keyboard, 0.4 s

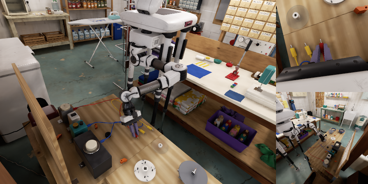R 45 694 579, 31 86 -41, -79 0 -61, 13. Base. Camera 710, 5 58 82, 100 -9 0

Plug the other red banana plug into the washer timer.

> a1 r10 s2 x13
